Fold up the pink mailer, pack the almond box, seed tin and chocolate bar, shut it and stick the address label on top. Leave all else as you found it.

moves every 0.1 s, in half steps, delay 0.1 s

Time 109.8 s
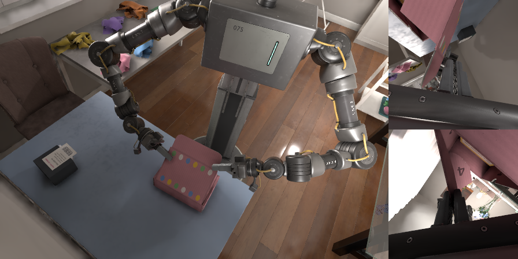C553 R501719376577517438529576557006e428660460 L538702362412543518457439434003e662671362

L424474585483494491500e415516487
L415486582480496497500
L408506572477496500500
L410520559477496500500
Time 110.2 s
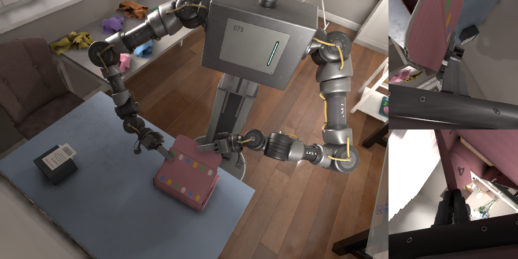C553 R501719376577517438529577557006e428660460 L523698378414549509456434439000e647674359

L440520536486496500500
L474510514
hold
hold
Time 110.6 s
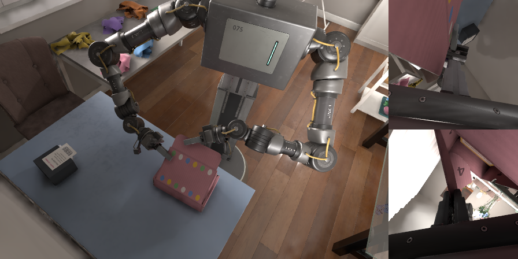C553 R501719376577517438529577557006e428660460 L513701384414550503457429444000e633681364

hold
hold
L501514510500502500500
R500500500497500500500 L507528521500504500500
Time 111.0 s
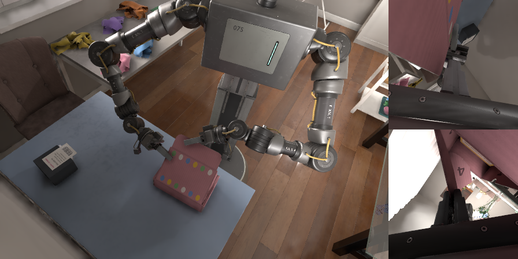C553 R501719376577517438529577557006e428660460 L513701384413550504457429444000e633681364

R501502501 L512538527
R500504503496500501500 L514538526
R500502503496500501500 L512544524
R500500500494500500500 L511552520
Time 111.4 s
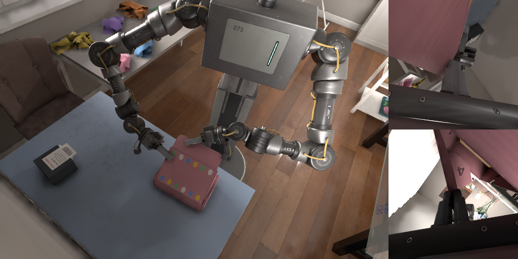C553 R501720377577517438527578556006e428660460 L514707389413549505457429445000e636685368

R500500500494502500500 L508560514
R501500501494502500500 L506566506
R503500500493502501500 L501564499
R503500500492500500500 L500558494
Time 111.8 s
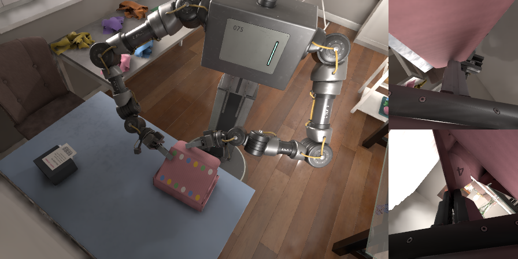C553 R502722378576517437525582552006e428661460 L515717390413549505457428445000e639690374

R501500499492500500500 L497548491
R503504503493500501500 L495538486
R506506506491500503500 L493530484e492498497
R506506509490498504500 L495528486
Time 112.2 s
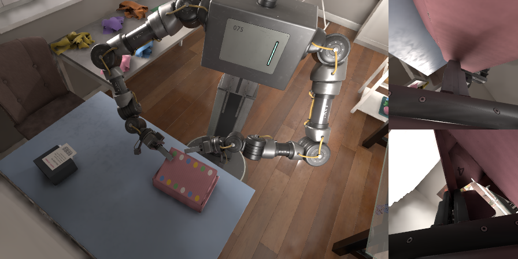C553 R502723378575515436523585547006e429662460 L515725389413550506456429445000e639692377

R506508509487498504500 L496524487
R506510509487498504500 L499522493
R507512510486498505500 L501520499
R507514510484498507500 L504516501
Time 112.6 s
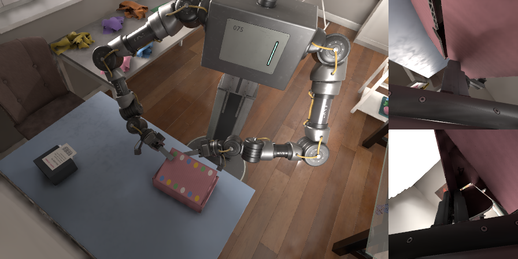C553 R502725379574513434520589540006e430665461 L514729388413549506456429445000e638692377

R507514510484498507500 L503510503
R507514510484498507500 L503502503
L506486509
L508470514
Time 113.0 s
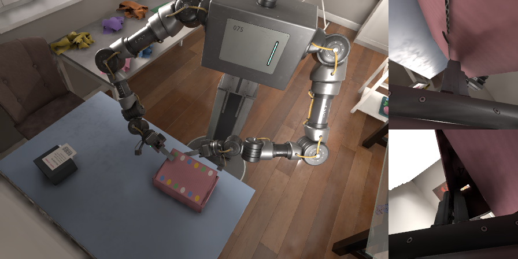C553 R503727380574511433515594531006e432667461 L515731390414550506455430445000e638693379

R501502501 L507442513
L504422496
L505436453
L510472415
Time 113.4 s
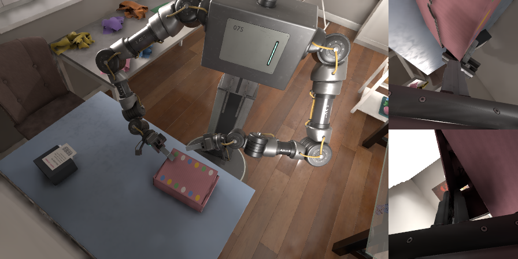C553 R503727380574510434515594531006e432668461 L516720390413550505456429445000e640692376

L511512420
L509528449
L505524482
hold
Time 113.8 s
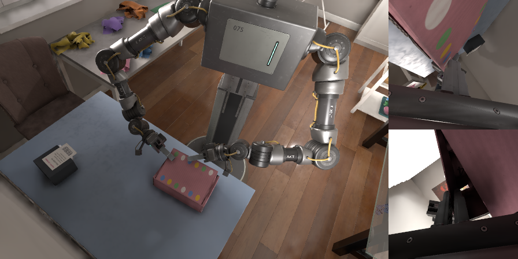C553 R503727380574510434514594531006e432668461 L518721377414550505456429445000e641687370

L500502500
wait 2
R494500503501502496517 L497498500500502500500
R489498503503506494521 L496498499
R484500507 L496498499500502500500
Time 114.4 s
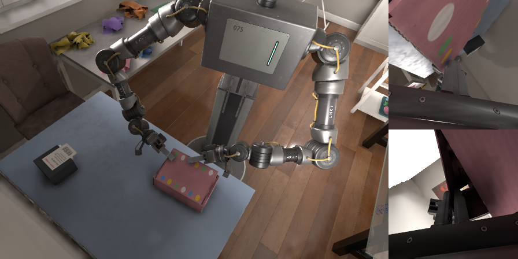C553 R503727380574510434515594531006e433668461 L518722377414550505456429445000e642687371

R484504510
R483506511
R480506514
R471504517 L500500500
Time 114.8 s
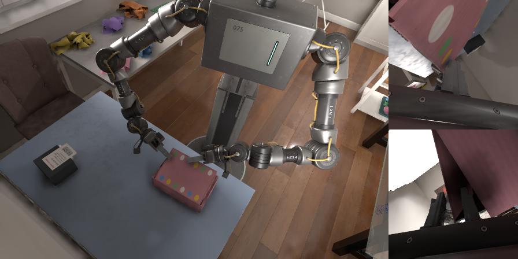C553 R500728382573510432517593532027e432668464 L517722377414550506455429445000e641686370

R464500521e488486514 L501502501
R450496526e484478518 L503516506
R434494530501504501500 L505530511
R415500521497520506500 L508540514
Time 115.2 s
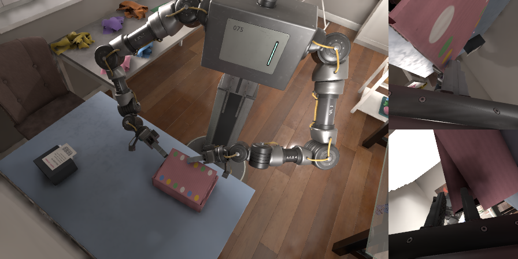C553 R493728386573509432518593532027e430666467 L518722377414550506455429445000e641687370

R397510511496540510500 L507540513
R387518507494552514500 L505538511
R383516505494556517500 L504534507
R384516507494556517500 L503524506
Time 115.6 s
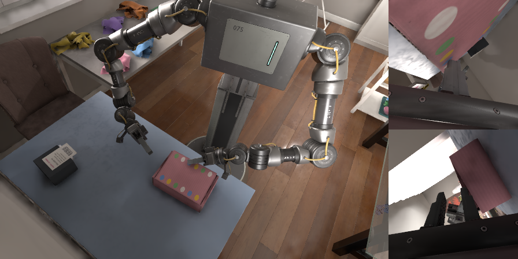C553 R474730389556512418518595526027e429664476 L519730379414550506455429445000e642690374

R382514508494556517500e511516531 L501516501
R382514511496556515500
R382512511496556515500 L503500497499502499500
R382512514497558514500 L516476485490512496500
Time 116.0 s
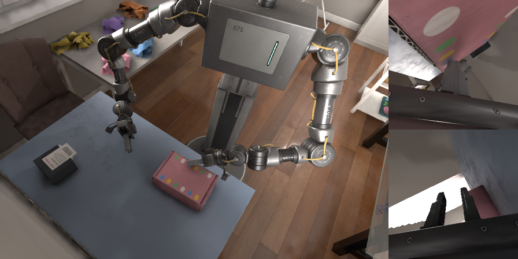C553 R452733390522513403515597516027e430667483 L519733380414550506455429445000e642691376

R384510518498558516500 L532454464480524494500
R387510521498558516500 L549456439469536491500
R386508524498558513500 L563476422462546489500e523408417
R389508524497558511500 L571492415456552487500
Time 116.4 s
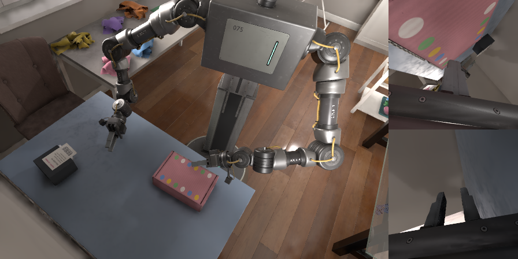C553 R429734394484512402510599510027e434671487 L524727374417554512446425461000e645683367

R386506526498558510500e523530489 L574492412455554488500
R391506531500558508500 L574494415456554487500
R396502531500554508500 L569492419459550487500
R432504522500538506500 L546494444472532491500
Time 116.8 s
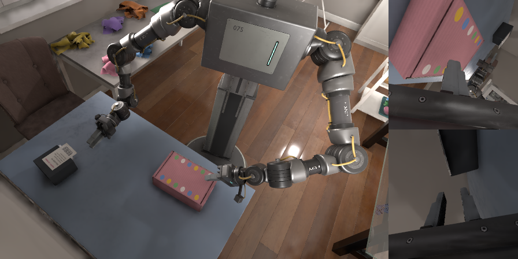C553 R407736399448508415506600506027e438677486 L538726358427565521434425504000e648665353

hold
L503502500499504499500
hold
L500500500500500500500
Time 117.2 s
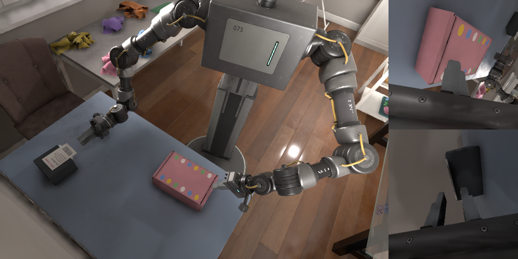C553 R399736402435507424504600505027e441680485 L544725351433571523433429523000e648659350

hold
L500500500
R501500499
hold
hold
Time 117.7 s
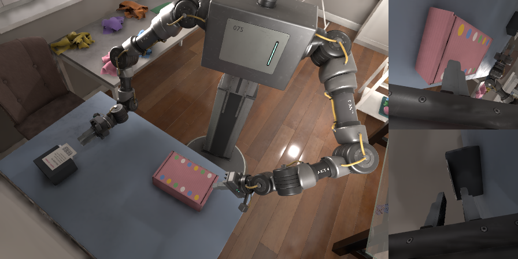C553 R399736402435507424504600505027e441680485 L544725351433571523433429523000e648659350

hold
R485498481
R469498463500500500494
R458498451
R460502453501500499474
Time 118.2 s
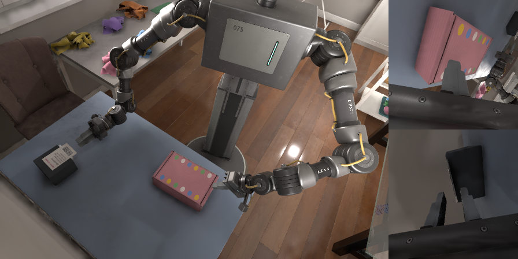C553 R396736398435507424504600505026e441680483 L544725351433571523433429523000e648659350

R471500467
R486500483
R492500491500500500500
R494502494
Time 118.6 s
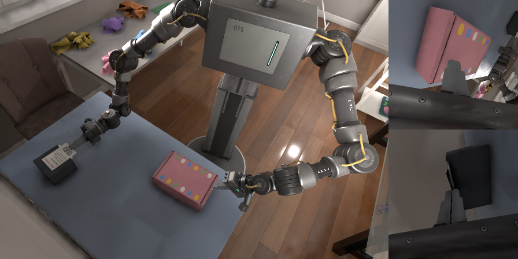C553 R391736392435507424504600505000e441680478 L544725351433571523433429523000e648659350

R501502501
R507498507
R517486517
R528474532
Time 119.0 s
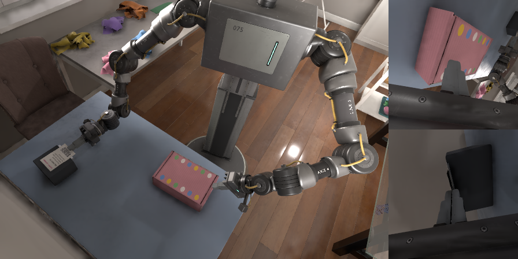C553 R390736391435507424504600505000e441681478 L544725350433571523433429523000e648659350

R543460547
R543446550e468456545
R542440549e470454546
R536442543e478460549
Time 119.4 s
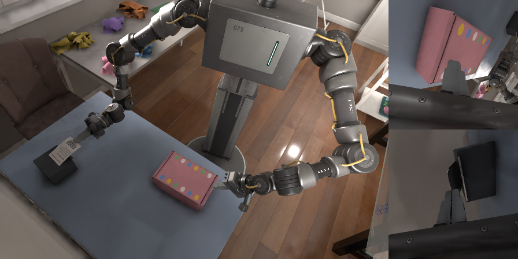C553 R397729399435507425505600506000e436674486 L544725351433571523433429523000e648659350

R524458527e491476537
hold
R501494501
hold
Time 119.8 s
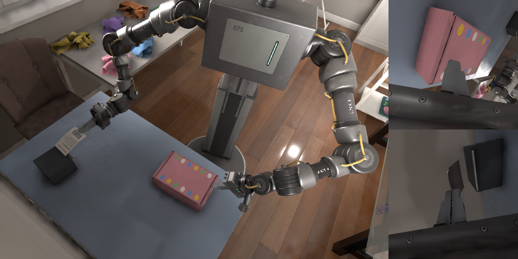C553 R402721405435507425505600506000e433669492 L544725351433571523433429523000e648659350

hold
hold
hold
R501498501
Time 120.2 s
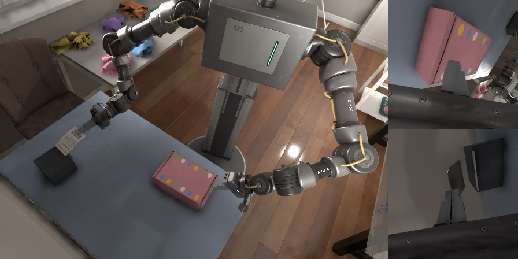C553 R401721405435507424505600505000e433669492 L544725351433571523433429523000e648659350

hold
hold
hold
R550492474504478499500e494486514
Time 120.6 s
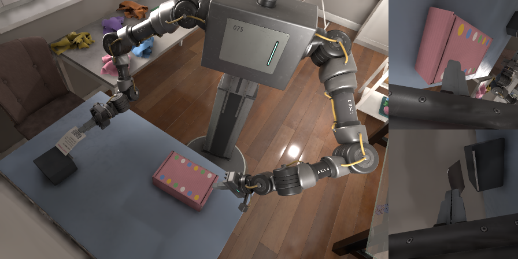C553 R402721405435507424504600505000e433669492 L544725351433571523433429523000e648659350

R598482446509456494500
R631474431509442494500
R635472430509438494500
R634472431507438496500
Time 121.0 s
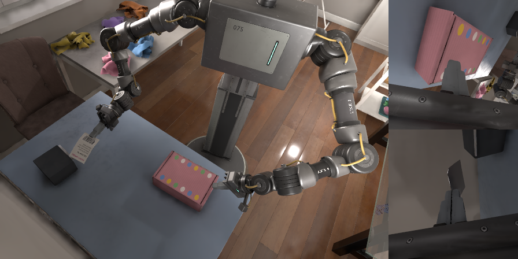C553 R420717395458512410505599511000e431664494 L544725351433571523433429523000e648659350

R634470431506438497500
R637472434507438499500
R641474439507436499500
R645480446508436500500e482478459
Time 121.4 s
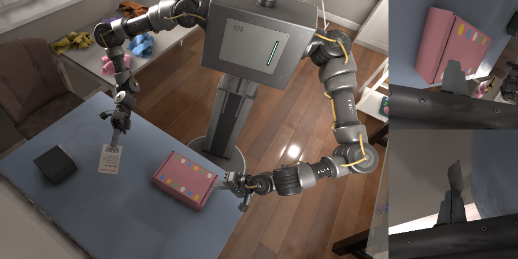C553 R445712382496517402501599517000e427658491 L544725351433571523433429523000e648659350

R646488450508436500500
R645498457510436502500
R648504460510436502500
R646510467511436503500
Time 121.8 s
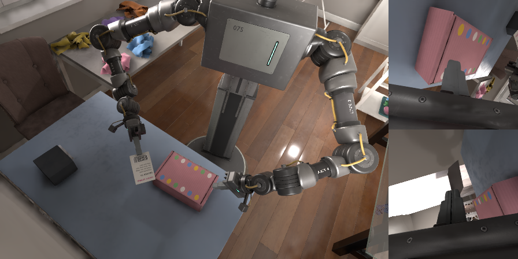C553 R473710373536522409492598521000e425657482 L544725351433571523433429523000e648659350

R646512470510438504500
R648516474510438507500e517514391
R639520480508440509500e523510383
R609532492507446510500
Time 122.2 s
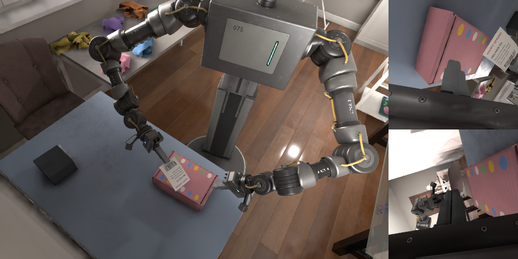C553 R501713367568529432480596521000e427660466 L544725351433571523433429523000e648659350

R569548508506456509500 L496500501
R521558519503474506500 L476500515
R487560521503488503500 L450500529500502500500
R473556521 L436500537
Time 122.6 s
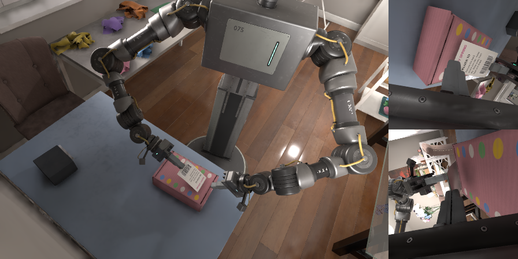C553 R512722368581534452471594517000e432662450 L541725352433571523433429523000e647659350

R476548515500500500500 L434502536500502500500
R486536508 L439514534
R493526504 L447526532
R496512501 L467536521
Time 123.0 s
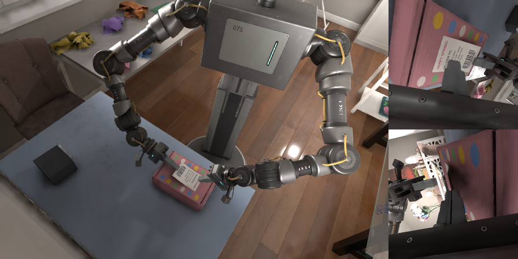C553 R508731371581534453471594517000e433665452 L529727359434571524433429524000e636662350

L484540510
L497536500
R500500500 L500526500
L503516500
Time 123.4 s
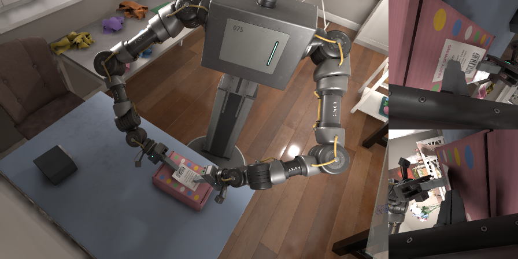C553 R508732371581534453471594517000e434666451 L526734361434571524433429524000e631666353

hold
hold
L501504501
hold
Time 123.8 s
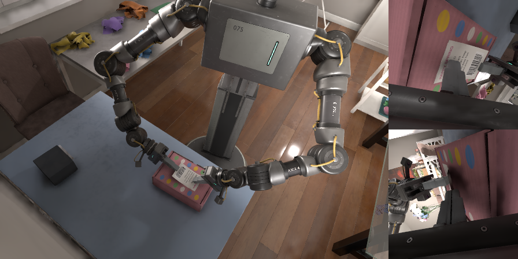C553 R508732371581534453470594517000e434666451 L526735361433570524434429524000e631667353

hold
R500500500500500500510
hold
hold
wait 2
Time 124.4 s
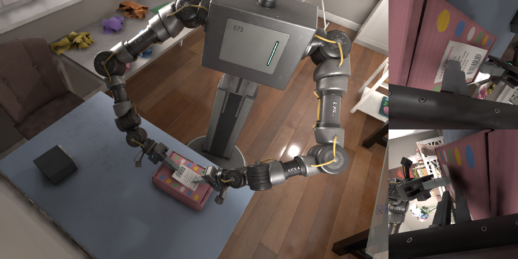C553 R508732371581534453470594517010e434666451 L526735361433570524434429524000e631667353

hold
R493498504
R484494510
R463484522 L497496503
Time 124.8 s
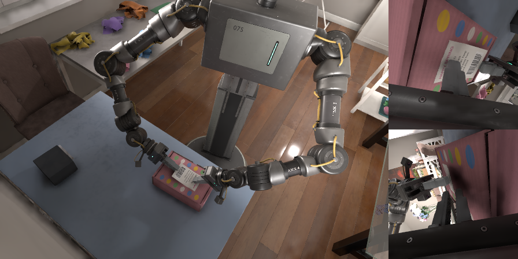C553 R508731371581534453470594517010e434666452 L526735361433570524434429524000e631667353

R437472536 L491480506
R429464541500500500518 L474476517
R440462536 L451486528
R456462526500500500535 L450506532
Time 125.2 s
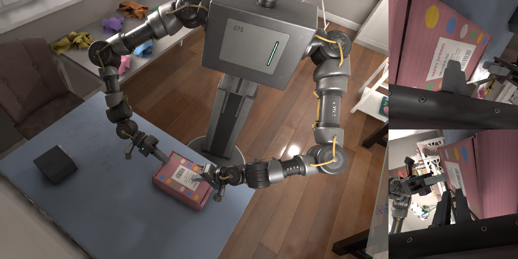C553 R496726378581534452470594517013e428660459 L523732363433571524434429524000e629666353

R461462521 L469520519
R464462521500498500528 L493522504
R466462522 L501512499
R466462522500500500521 L499496501
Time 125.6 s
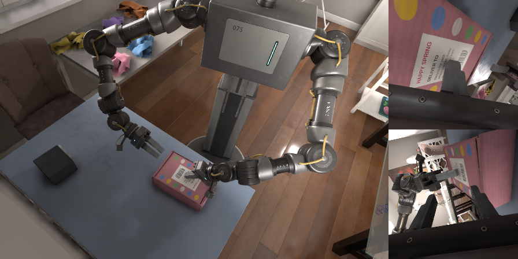C553 R489719382581535453470594517062e424653465 L517735366433571524434429524000e623669355

R463464522501500499500 L491480506
R469472516 L473476515
R483484508 L451486527
L450508529
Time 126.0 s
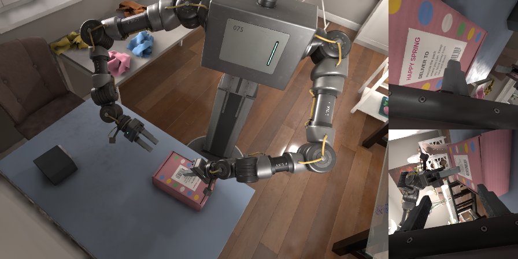C553 R482713386581534453470594518080e421647471 L514732368433571524434429524000e621668354

L470520518
L491520506
L501512499
L503506500
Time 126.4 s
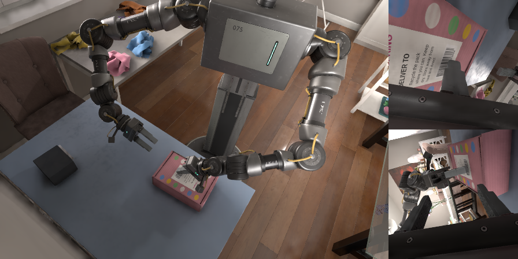C553 R482712386581534453471594518080e421646471 L508735371434571524433429524000e615670357

hold
hold
hold
hold
L517468492499500499510
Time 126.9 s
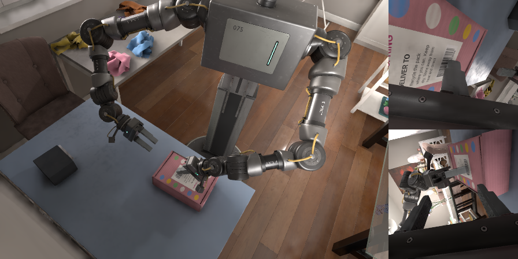C553 R482712386581534453470594518080e421646471 L508735371433570524434429524000e615670357

L534434481499500499524e536460465
L556420466500500500500
L573432457501502499532
L584444452
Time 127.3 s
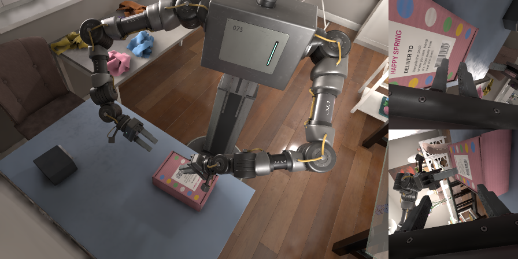C553 R482712386581534453471594518080e421647471 L514725368434571524433429524024e621664352

L586446450500500500523
L587452452
L583450450501500501524
L586452450
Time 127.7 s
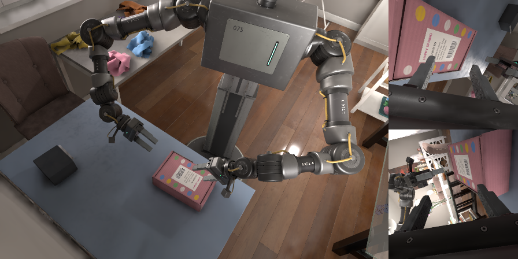C553 R482712386581534453471594518080e421646471 L530715358434571524433430524061e637657347

L580454453
L554472470
L523488486
hold
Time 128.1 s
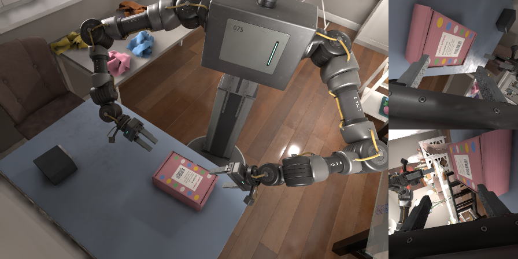C553 R482712386581534453470594518080e421646471 L545707350433571524434429524080e651650346

hold
hold
hold
hold
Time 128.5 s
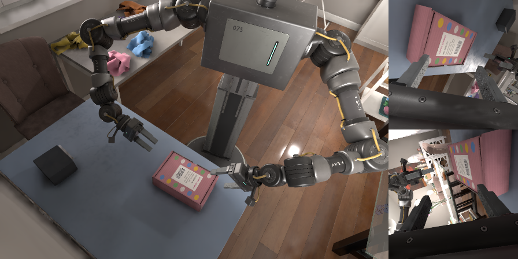C553 R482712386581534453471594518080e421646471 L545707350434571524434429524080e651650346

hold
hold
hold
hold
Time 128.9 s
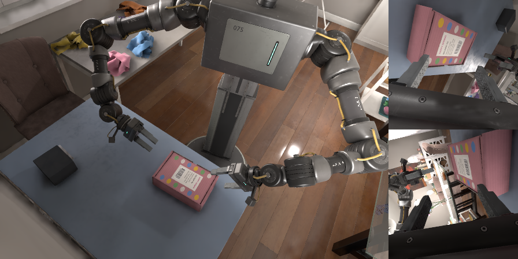C553 R482712386581534453470594518080e421646471 L545707349434571524434429524080e651650346

hold
hold
hold
hold
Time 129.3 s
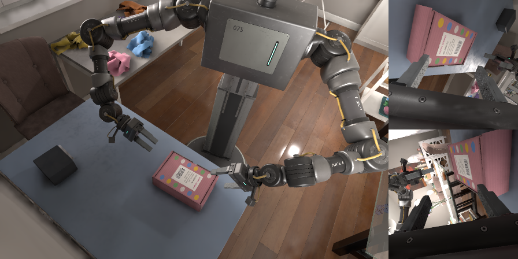C553 R482712386581534453470594518080e421646471 L545707350433571524434429524080e651650346

hold
hold
hold
hold
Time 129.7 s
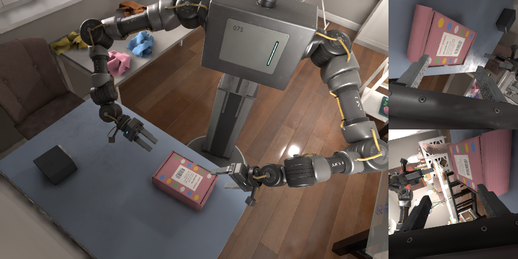C553 R482712386581534453470594518080e421646471 L545707350434571524434429524080e651650346

done
